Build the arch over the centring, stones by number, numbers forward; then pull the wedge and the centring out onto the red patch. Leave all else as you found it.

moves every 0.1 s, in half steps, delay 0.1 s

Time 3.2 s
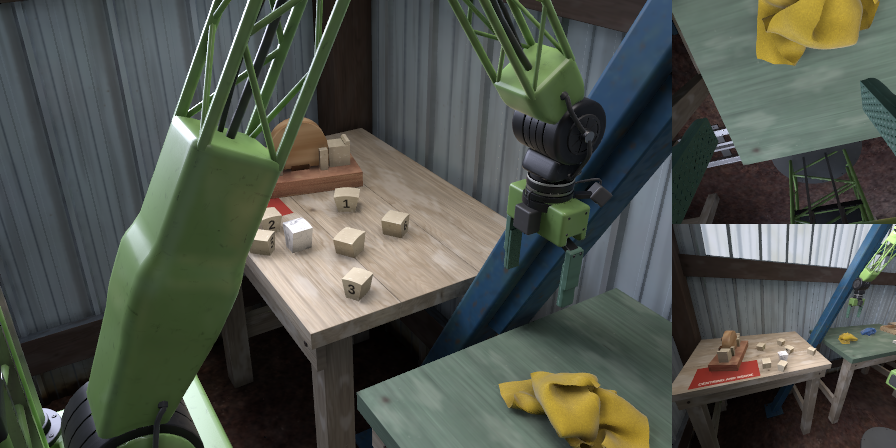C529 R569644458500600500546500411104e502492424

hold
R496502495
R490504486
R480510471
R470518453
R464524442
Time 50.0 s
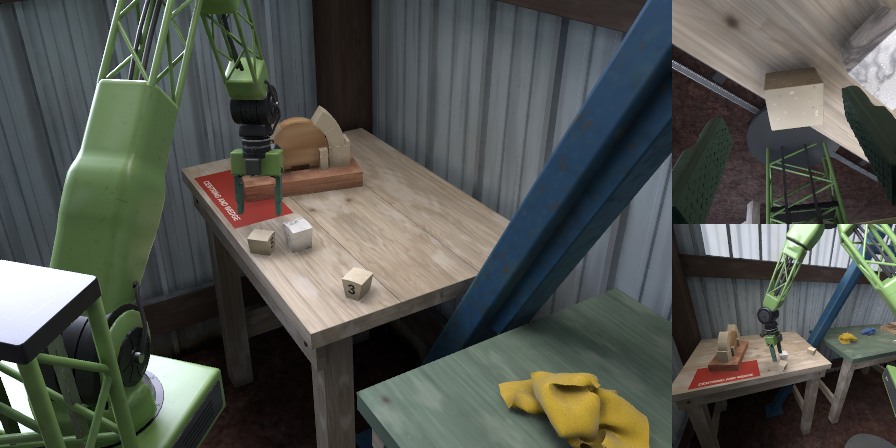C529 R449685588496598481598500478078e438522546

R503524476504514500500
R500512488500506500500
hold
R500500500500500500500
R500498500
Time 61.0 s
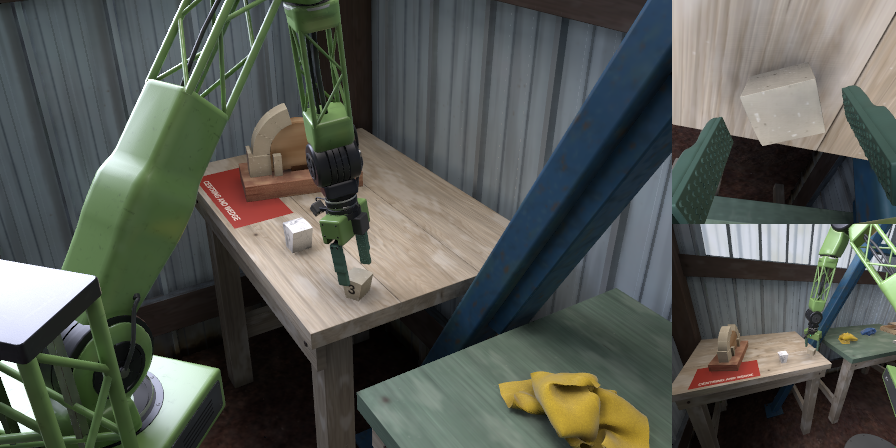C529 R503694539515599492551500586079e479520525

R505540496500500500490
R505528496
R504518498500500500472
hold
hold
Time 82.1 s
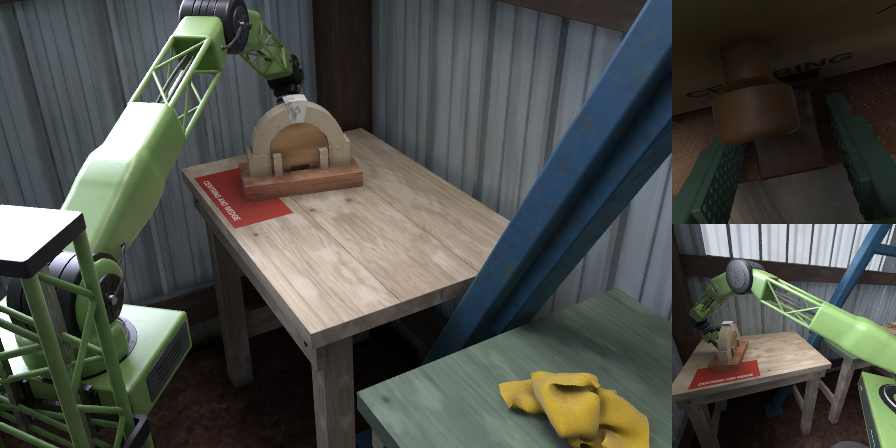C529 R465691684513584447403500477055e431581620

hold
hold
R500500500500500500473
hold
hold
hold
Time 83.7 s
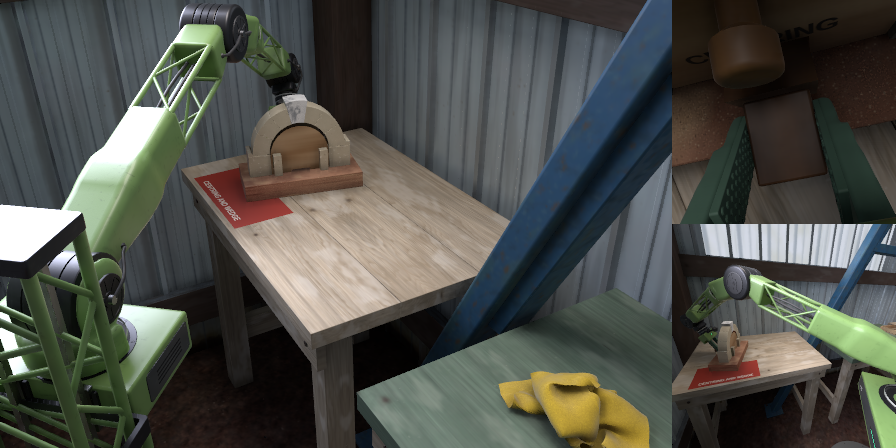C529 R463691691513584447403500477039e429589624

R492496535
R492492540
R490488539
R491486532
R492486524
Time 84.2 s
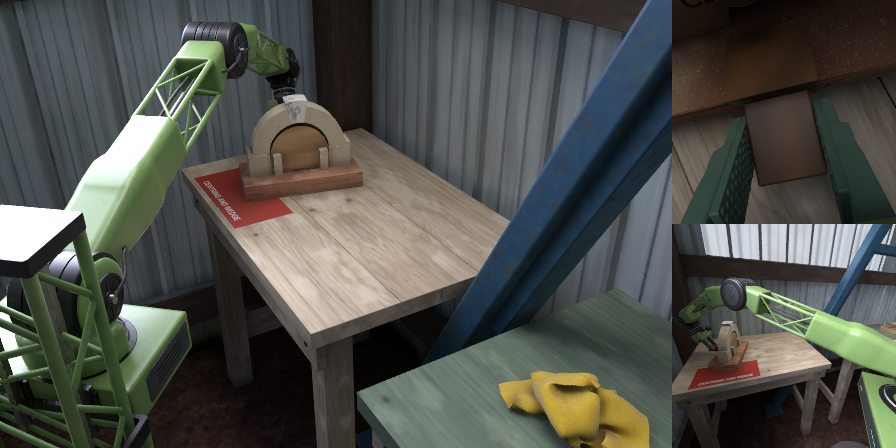C529 R461689701512584447403500477039e427599628

R496494514
hold
hold
R501500498
R498498499
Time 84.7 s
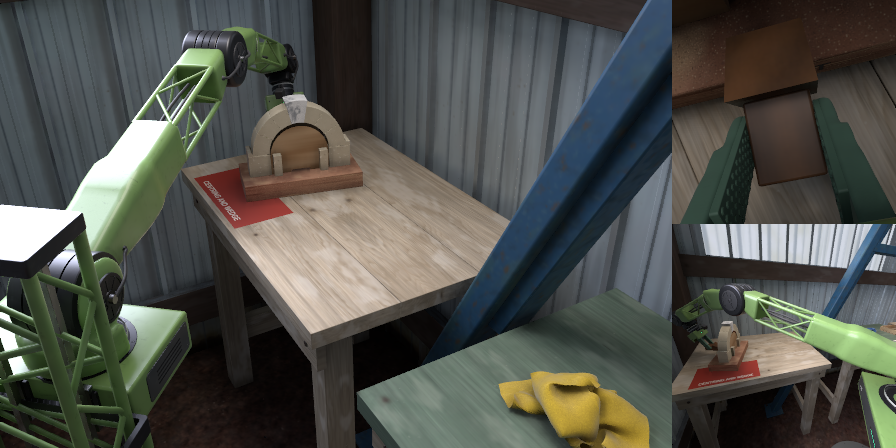C529 R460688703513584447403500477039e427602628

R493496500500498500500
R481494500500496500500
R462492497500490500500
R442492494500484500500
R420492488500476500500
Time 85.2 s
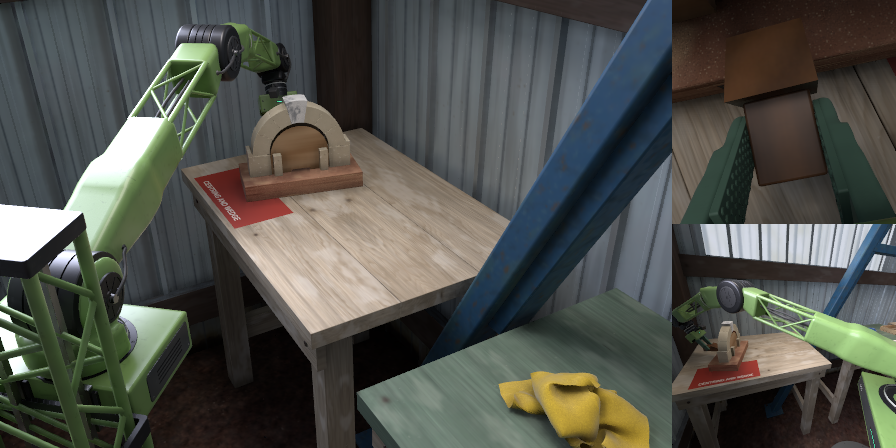C529 R453686702516584448405500470039e421595628

R407492479500470500500
R400486470502468501500
R402482464502466501500
R406478455502464501500
R410470448500464500500
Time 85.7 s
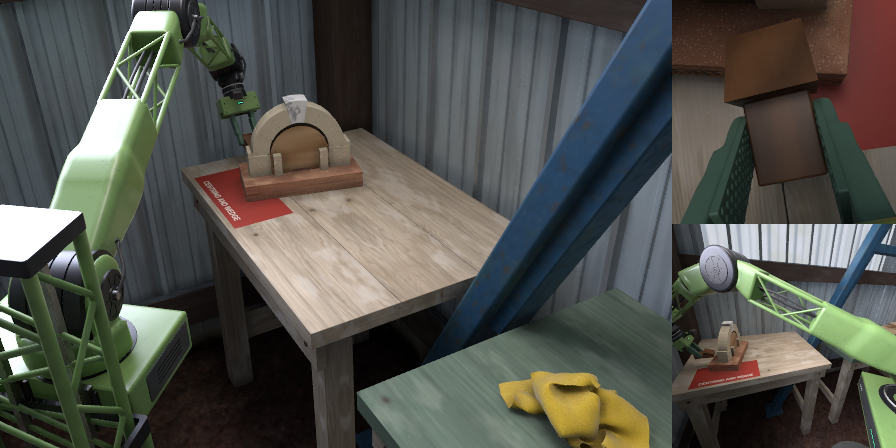C529 R427683694531585456418500442039e400572621

R419464442499464502500
R429462436499464502500
R442456428502464501500
R450454421502462501500
R465454417499462502500
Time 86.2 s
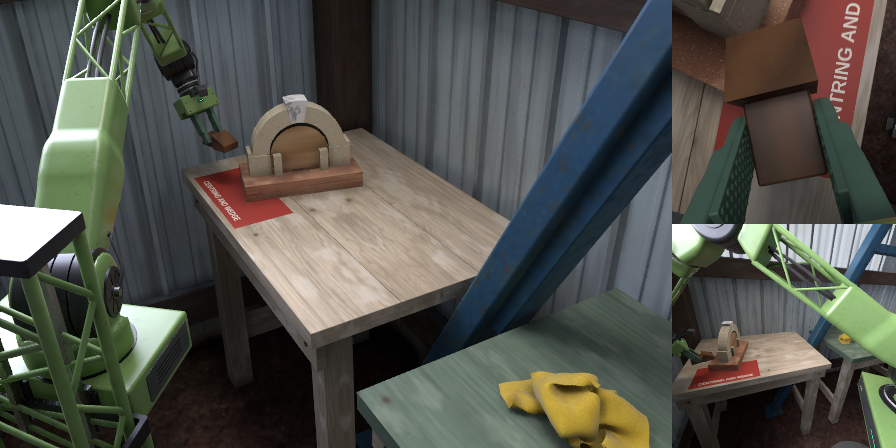C529 R409673676543585471443501418039e384545606

R479458413499464502500
R497464411499466502500
R513472409499466502500
R534490413499464502500
R551506416500462500500
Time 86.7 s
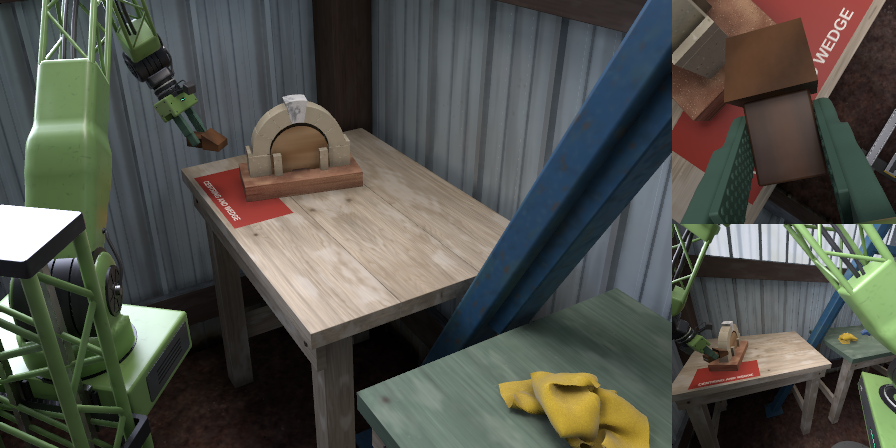C529 R410665652550586486474500403039e382523586

R566528426500462500500
R573548437499464502500
R574566454499466502500
R570576468499466502500
R562582480500470500500
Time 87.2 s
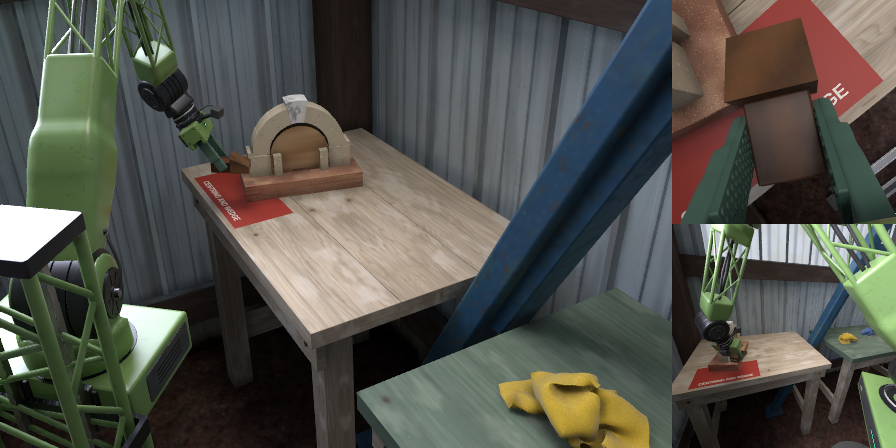C529 R428679637551586503508500400039e394521584

R555586487502476501500
R541578495502482501500
R528566496500488500500
R515550498
R507536500
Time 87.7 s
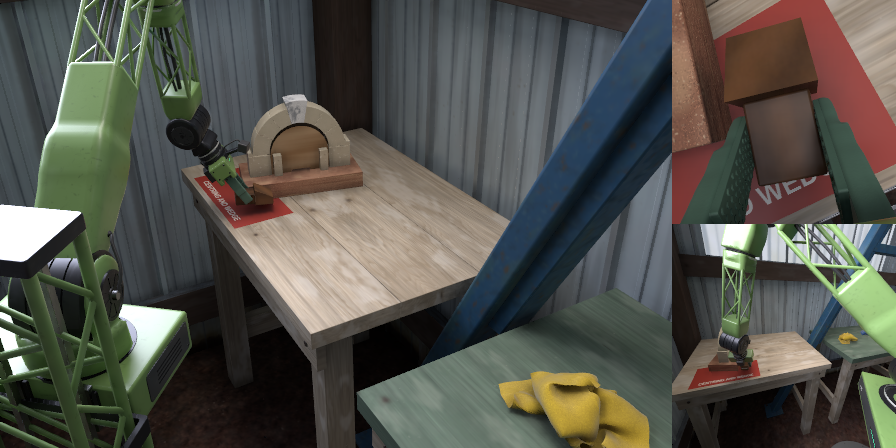C529 R438698635549586511522500402039e403533595

R502524501
R502516501
R500510500
R500506500
hold
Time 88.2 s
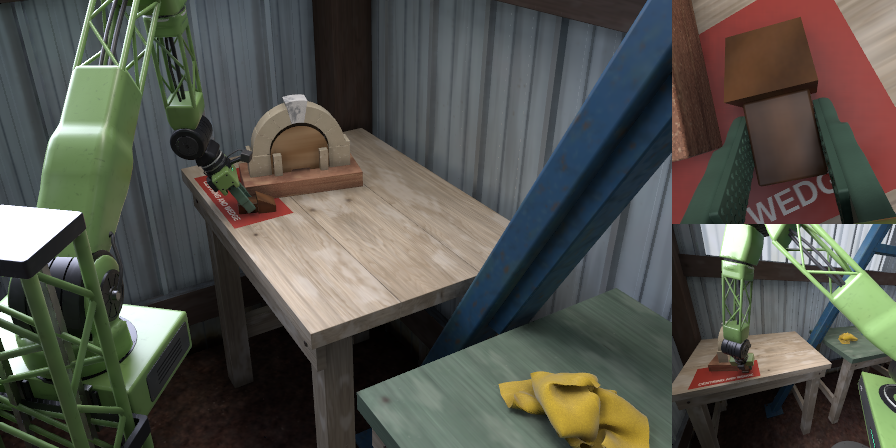C529 R439702635550586511522500402039e404536598

hold
R500502500499500502519
R500498500
R496492500
R489482498
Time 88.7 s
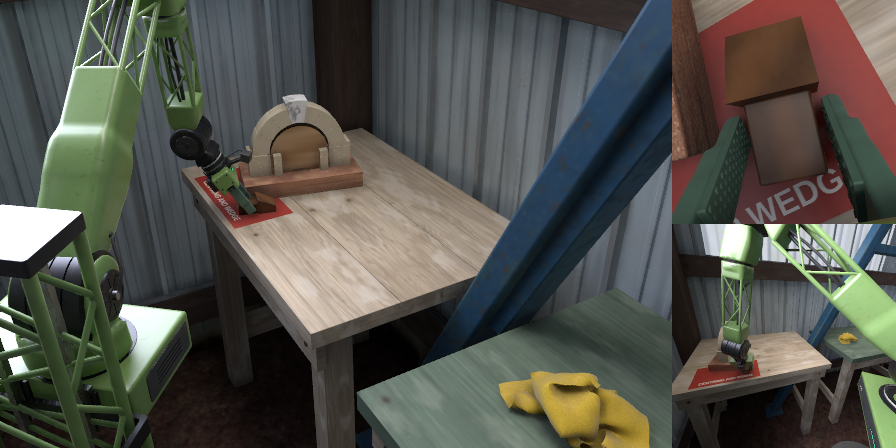C529 R438702635550586511522500402058e403536597

R481472500
R475464506500504500500
R463460517500510500500
R456462529500516500500
R452464546501524498500
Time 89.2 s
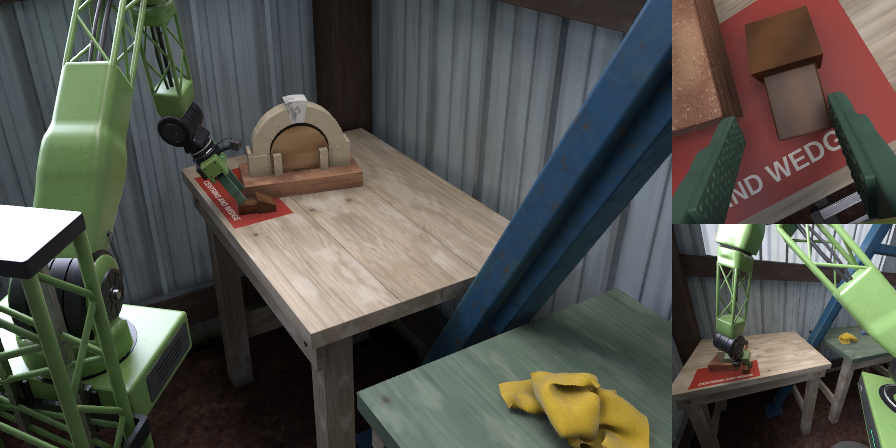C529 R430693638550586508515500401059e396530593

R456462555499532497500
R459458564499538497500
R468450570499544497500
R482442574499546497500
R499440573499548497484
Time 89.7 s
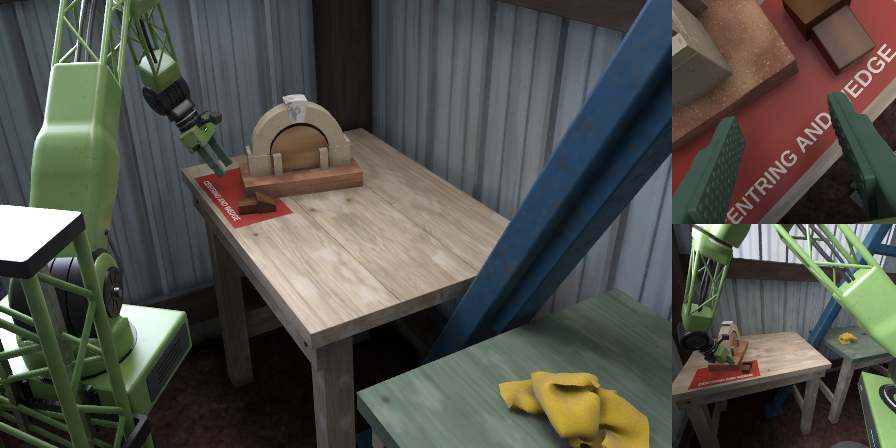C529 R421680656552585489479499402059e389532595

R516440569500548496500
R528442568500546496500
R540446563499546497500
R553454559498546496500
R562464556498546496500
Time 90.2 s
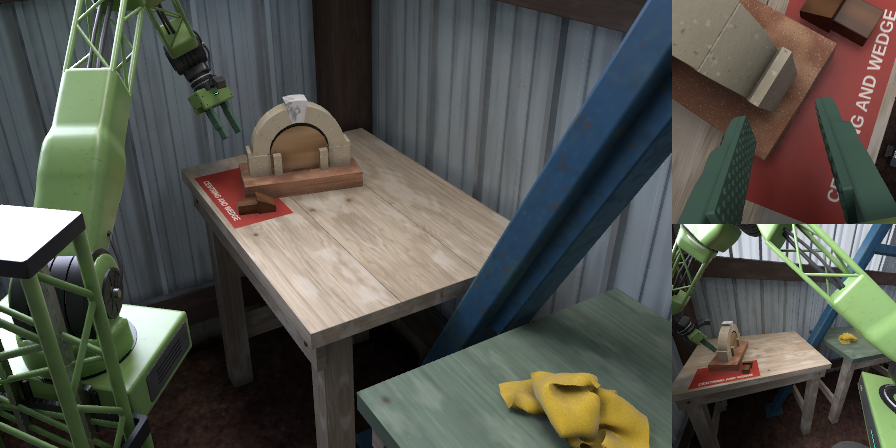C529 R429664673544583466440499420043e396542603

R568472553498546496500
R576484548498544496500
R583496545498544496500
R587514538498544496500
R590528530498544496500
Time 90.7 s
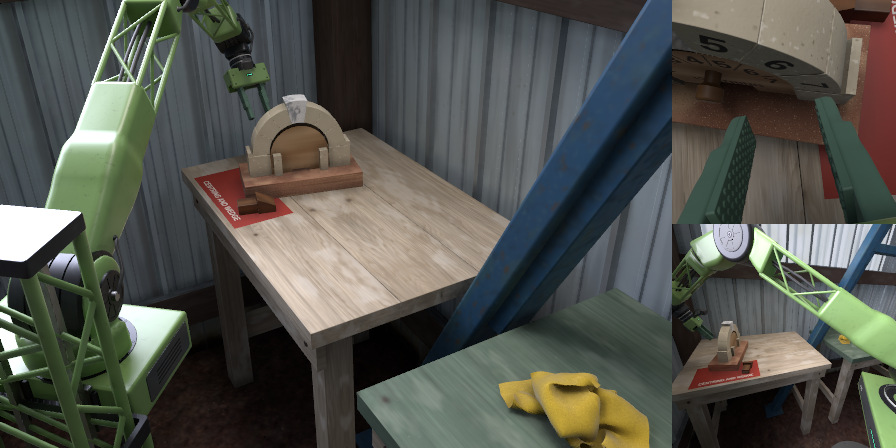C529 R448661686527582450413499451042e413561614

R582540521498540496500
R571544511498532499500
R549540500498522499500
R531530496499514497500
R514518497
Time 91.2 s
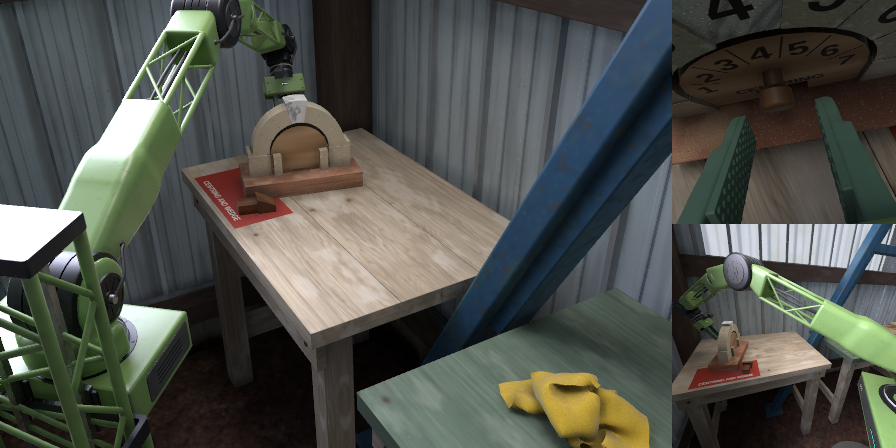C529 R463671688514581443403500476043e428578620

R506506499500502500500
hold
hold
R503508495
R504514490501500498497
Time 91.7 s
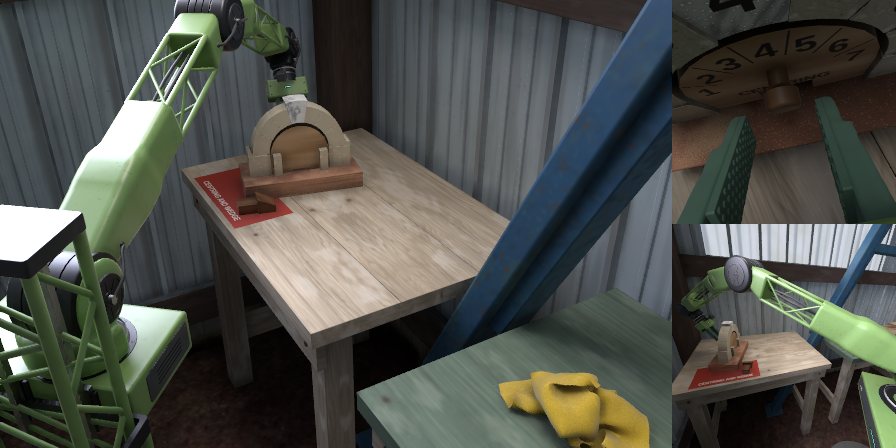C529 R464672688514581443403500477042e428579620

R505524482
R505530477500502500494
R506534475
R507534478500500500494
R503526481
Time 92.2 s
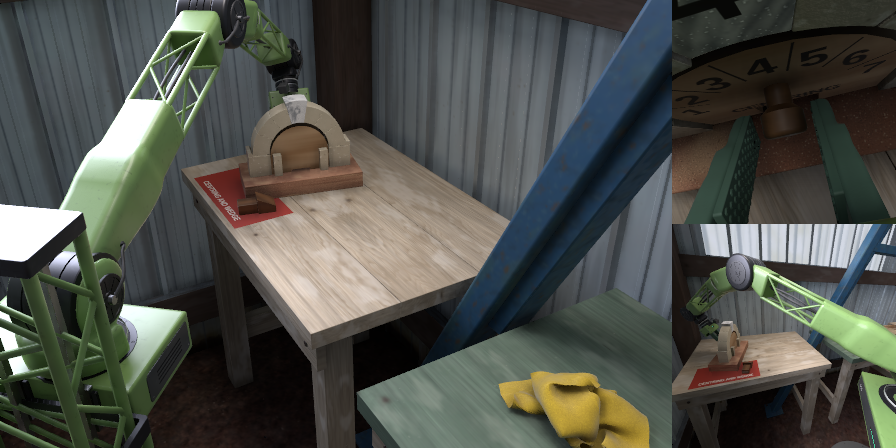C529 R465680682514581443403500477031e430577619

R502522485
R503512492
R502508497
hold
hold
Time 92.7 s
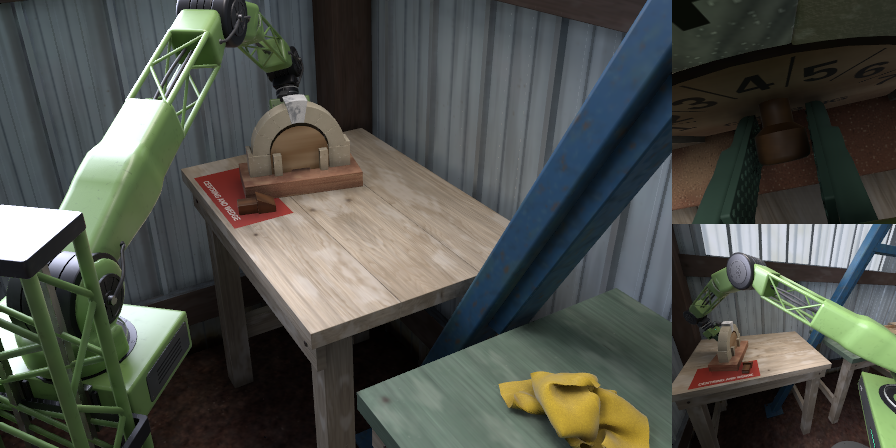C529 R466683680514581443403501477030e430577618

R499502497500500500484
hold
hold
hold
R500500500
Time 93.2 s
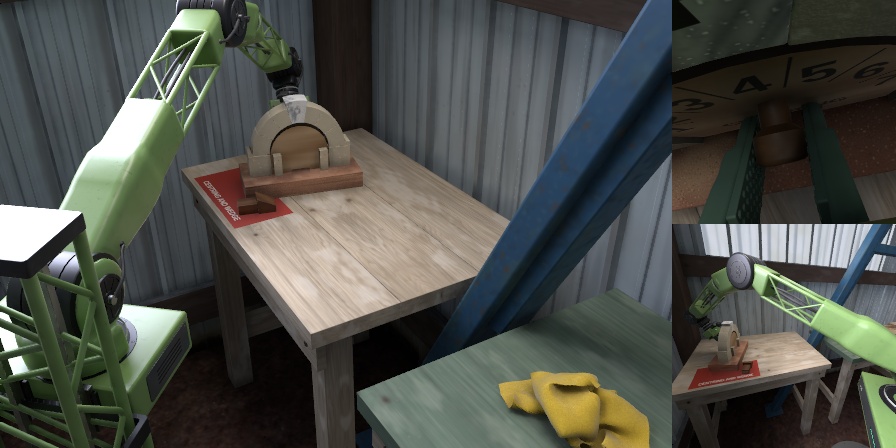C529 R466683680514581443403501477025e430576618

R500500504
R499498513
R495498523
R494498529
R492496535
R490496539
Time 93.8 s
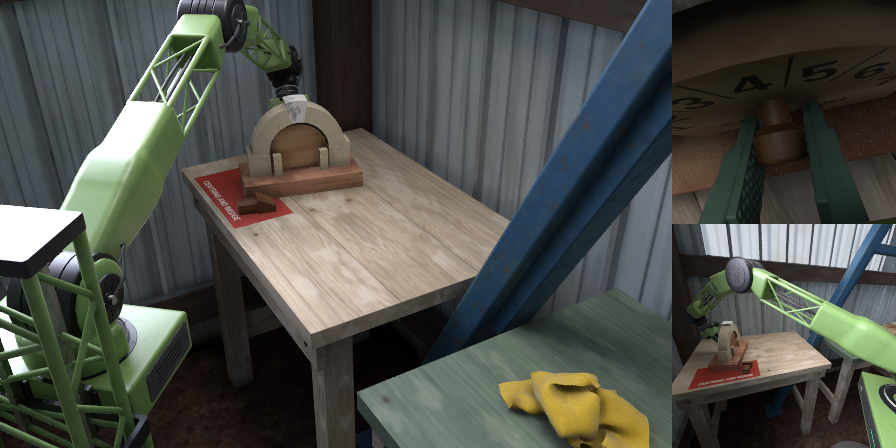C529 R465683685514581443403500477025e429582621

R490496539
R490494539500500500500
R491488541
R491486537
R492486528
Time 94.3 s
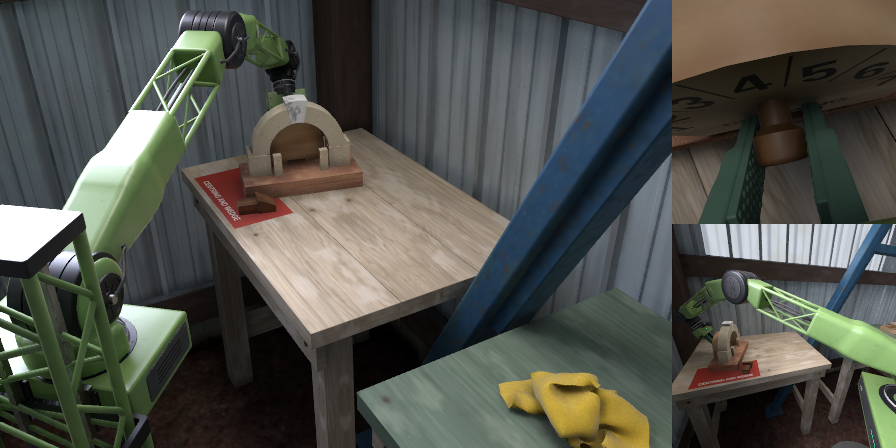C529 R462681696514581444403500477025e427594626

R494488517
hold
hold
hold
hold
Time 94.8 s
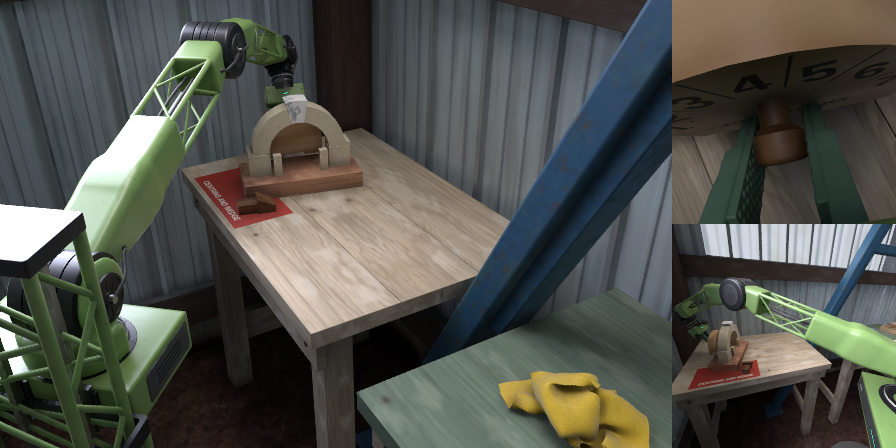C529 R461680699514581444403500477025e427596627

R492494502497498501500
R480490502497496501500
R460488500498488499500
R441486496498478499500
R419486494500462500500
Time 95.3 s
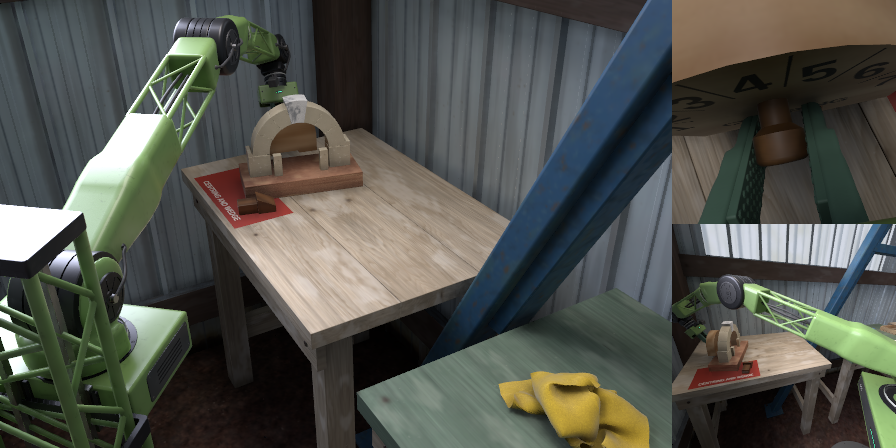C529 R453678699519581444405500468025e420591627

R403488493500450500500
R389486492500440500500
R382486492498434499500
R382482489498430499500
R386482485500430500500
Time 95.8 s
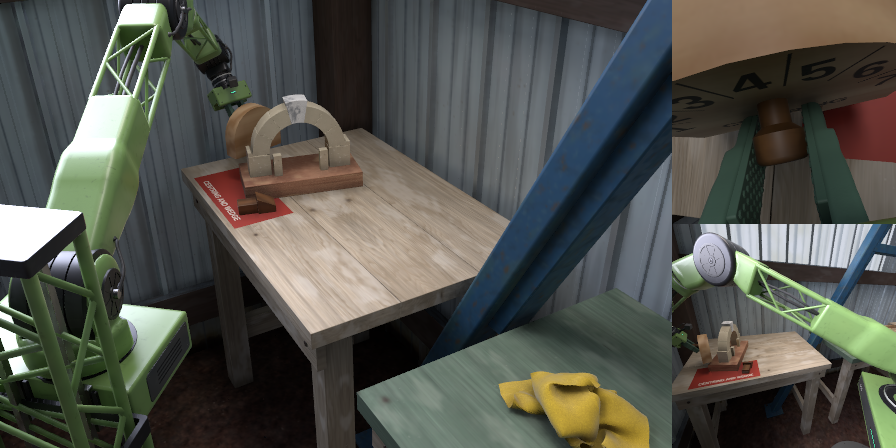C529 R424675697546581463437500422025e393568620

R400482475500434500500
R416486464500440500500
R440494453500446500500
R465504443500452500500
R492516438498456499500
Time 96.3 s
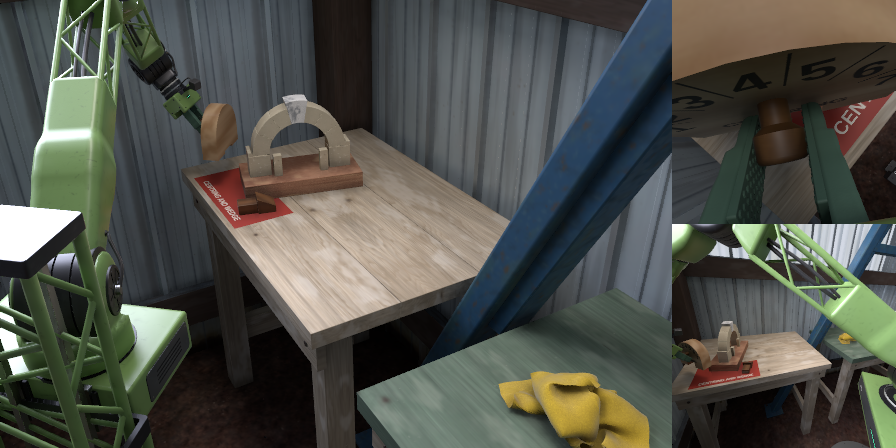C529 R405674687558581494488501401025e376546605

R510526435498458499500
R522538436500462500500
R527546439500468500500
R528552449498478499500
R523550460498486499500
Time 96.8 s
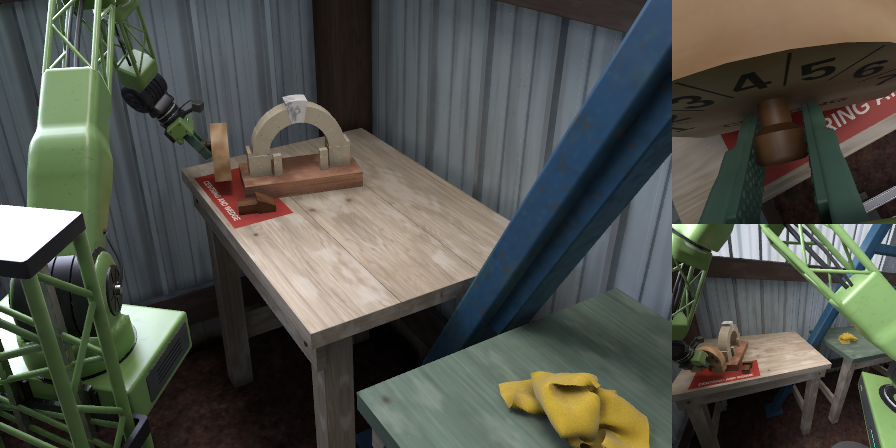C529 R410685671557581512521500402025e379538599

R513542475
R507532488501498498500
R503524495
R501516498
R500510500
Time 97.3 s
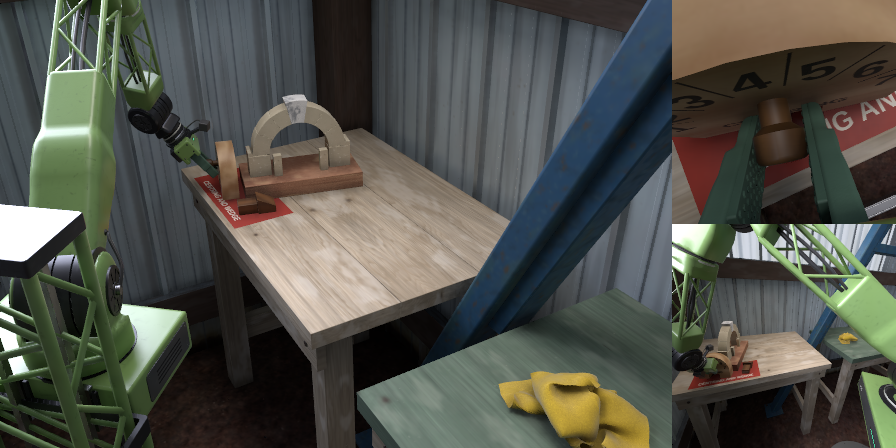C529 R412694667557581514524500403025e380541602

R500504500
hold
hold
R500502500502500501510
R500500500502500501506
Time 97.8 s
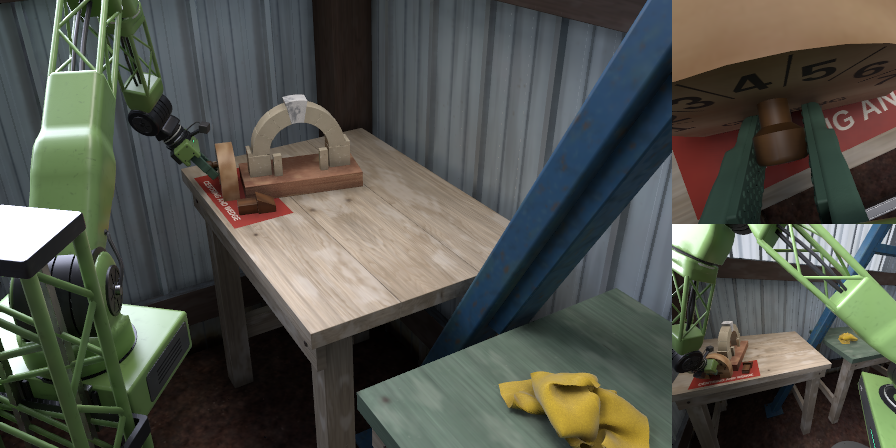C529 R412694667557581515524501403028e380542603

R497494501
R493486500500500500510
R486474496
R478462493500500500540
R475446494500500500539
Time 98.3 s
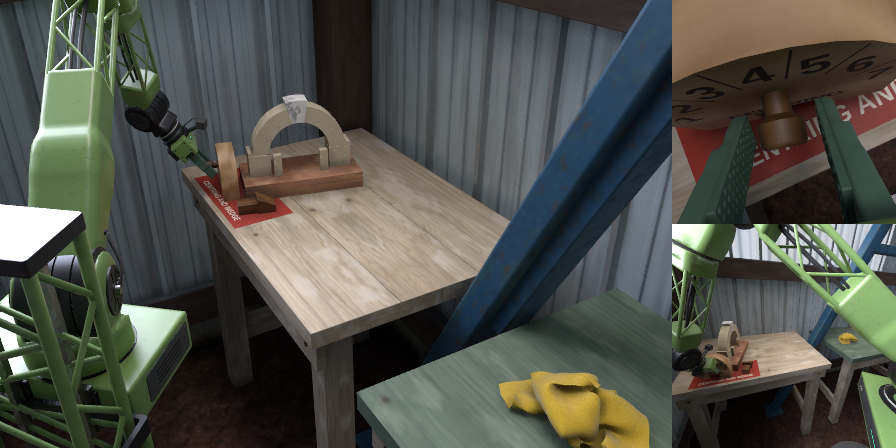C529 R409689667557581515524501403055e378538599

R475432494498500499540
R480418494500502500536
R482412495
R484412495500500500500
R486420496
